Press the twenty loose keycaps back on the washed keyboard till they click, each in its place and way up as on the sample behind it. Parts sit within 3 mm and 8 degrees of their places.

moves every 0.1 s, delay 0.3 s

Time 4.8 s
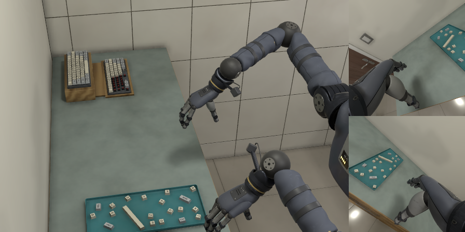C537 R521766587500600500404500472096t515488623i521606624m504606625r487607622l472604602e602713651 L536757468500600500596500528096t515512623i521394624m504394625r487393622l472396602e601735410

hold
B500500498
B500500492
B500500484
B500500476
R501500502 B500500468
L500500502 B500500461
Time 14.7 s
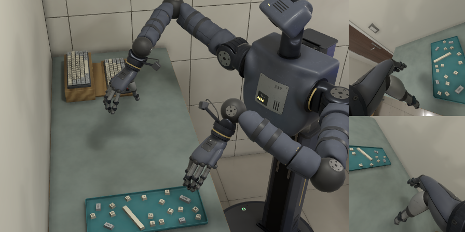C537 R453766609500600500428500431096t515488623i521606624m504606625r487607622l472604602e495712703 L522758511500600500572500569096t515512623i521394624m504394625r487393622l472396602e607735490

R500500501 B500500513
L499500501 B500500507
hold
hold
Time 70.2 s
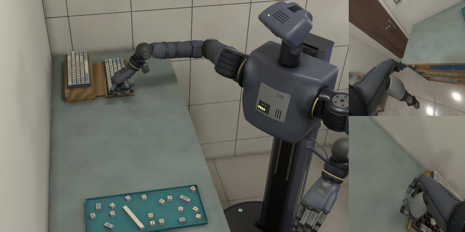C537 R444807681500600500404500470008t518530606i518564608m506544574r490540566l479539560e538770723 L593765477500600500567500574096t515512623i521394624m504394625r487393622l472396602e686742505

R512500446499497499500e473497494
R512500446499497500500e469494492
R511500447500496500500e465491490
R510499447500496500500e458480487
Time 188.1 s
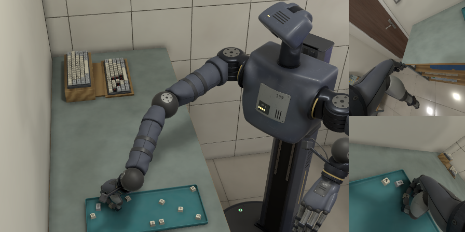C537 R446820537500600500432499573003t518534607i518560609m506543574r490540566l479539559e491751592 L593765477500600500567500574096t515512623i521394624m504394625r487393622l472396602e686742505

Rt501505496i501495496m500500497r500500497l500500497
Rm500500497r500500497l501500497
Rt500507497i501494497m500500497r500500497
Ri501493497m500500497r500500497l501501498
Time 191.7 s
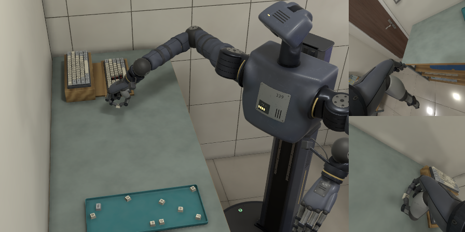C537 R439807672499600500401499511004t518533606i518559608m506545563r490542556l478542551e525755723 L593766477500600500567500574096t515512623i521394624m504394625r487393622l472396602e686742505

R497500554500492500500e521498505
R497501554501491500500e515499503
R497503555501491500500e511499502
R498506554500492500500e505505500
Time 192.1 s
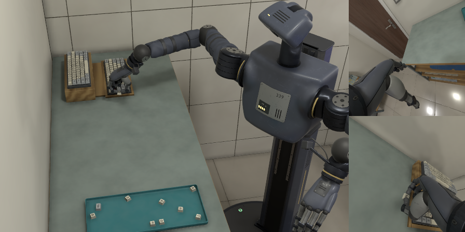C537 R438807696500600499400500499004t518533606i518559608m506545563r490542556l478542551e537754726 L593765477500600500567500574096t515512623i521394624m504394625r487393622l472396602e686742505

R498509551500492500500
R497510547501492501500
R498509536501494500500
R499506523500496500500
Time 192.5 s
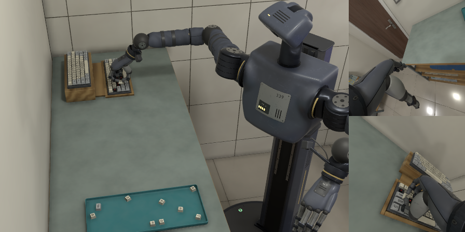C537 R437810723500600499401500485004t518533606i518559608m506545563r490542556l478542551e540756726 L593765477500600500567500574096t515512623i521394624m504394625r487393622l472396602e686742505

R499503511
R500501504501499500500
hold
hold
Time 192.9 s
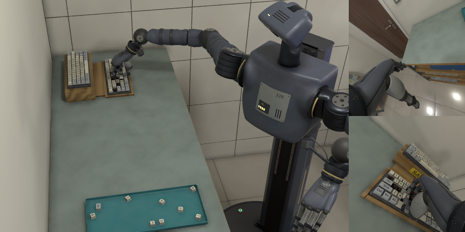C537 R436812731500600499402499480004t518533606i518559608m506545563r490542556l478542551e537759725 L593765477500600500567500574096t515512623i521394624m504394625r487393622l472396602e686742505

hold
R500502501500501500500
R501504501
R501505500500501500500
R500505500
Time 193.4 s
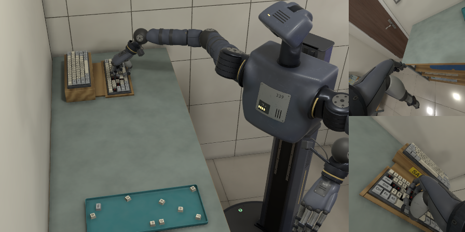C537 R436812732500600500402500480004t518533606i518559608m506545563r490542556l478542551e537759726 L593765477500600500567500574096t515512623i521394624m504394625r487393622l472396602e686742505

R500505500t499506497r500501500
R500504500
hold
Rt500504498i501494497
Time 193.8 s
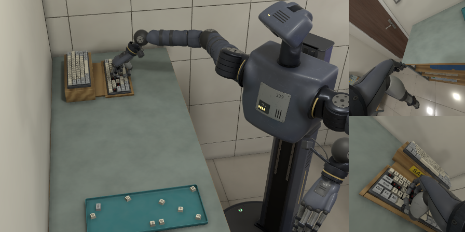C537 R436814732500600500402500481004t518533606i518559608m506545563r490542556l478542551e537760725 L593765477500600500567500574096t515512623i521394624m504394625r487393622l472396602e686742505

R500500500t500501499i500498499
Rt501499500i500501500
Rt501498500i500502500
Rt500498500
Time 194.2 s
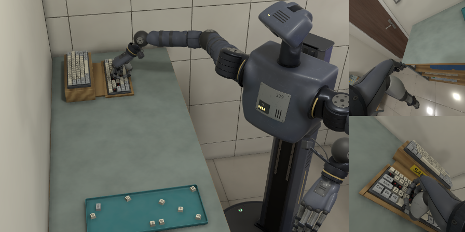C537 R436815732500600500402500481004t517533606i518559608m506545563r490543556l478542551e537760725 L593765477500600500567500574096t515512623i521394624m504394625r487393622l472396602e686742505

Rt500499500i500503500m500500501r500499501l500500501
hold
hold
hold
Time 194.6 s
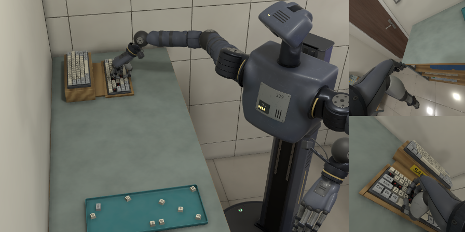C537 R436815732500600500402500481007t517531606i518561608m506545563r490543556l478542551e537760725 L593765477500600500567500574096t515512623i521394624m504394625r487393622l472396602e686742505

hold
hold
R501491497m500499501r500500501l501499501
R502483492500499500500m500499505r500500503l500500502
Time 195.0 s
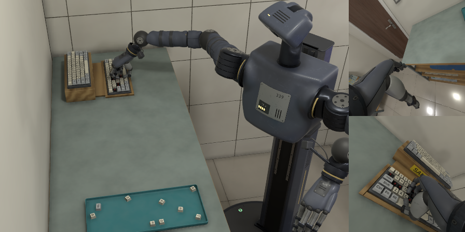C537 R436815732500600500402500481008t517531606i518563608m506545564r490542557l478542552e537760725 L593765477500600500567500574096t515512623i521394624m504394625r487393622l472396602e686742505

R507483477500497500500m500498507r500499504l501498505
R511487460500495500500t500499500i499501500m500499507r500499502l500499503
R513491451500494500500m500500505r500500502l500500503
R514493448500493500500i500501500m500500503r500500502l501499503e511497502
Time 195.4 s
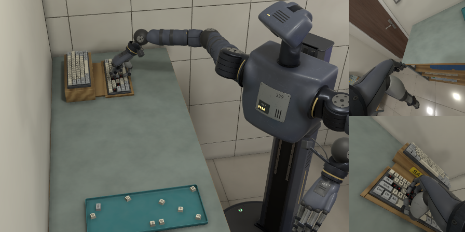C537 R437811729500600500402500480007t517531606i518563608m506544567r490542559l478541553e540757726 L593765477500600500567500574096t515512623i521394624m504394625r487393622l472396602e686742505

R515496447500493500500m500500502e508499501
R515499447499493500500r500500502l501499502e505497501
R514500447499493499500r500500502e498498500
R514500446499493499500r500500502e496499500
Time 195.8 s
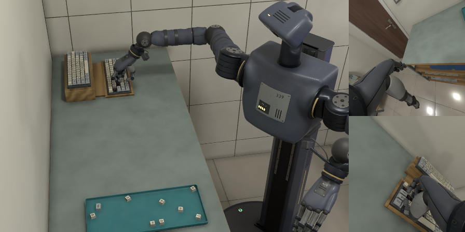C537 R443807707499600501404500471008t517530606i518564608m506543573r490541562l478539558e545755727 L593766477500600500567500574096t515512623i521394624m504394625r487393622l472396602e686742505

R514500446499492500500e492499499
R514500447500492500500r500499501e489499499
R514500447500493500500r500499501e485501498
R514500447500493500500e481501497
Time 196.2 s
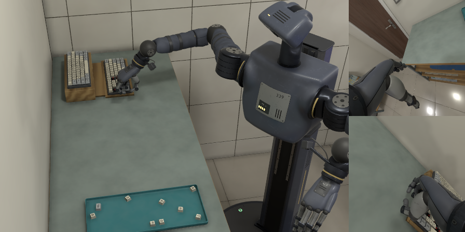C537 R450807681500600500409500459008t517530606i518564608m506543574r490541565l479539559e543754727 L593765477500600500567500574096t515512623i521394624m504394625r487393622l472396602e686742505

R515500447500493500500e476500495
R515500447499493500500e472499493
R514500447499493500500e467500490
R514500447500493500500e462500487
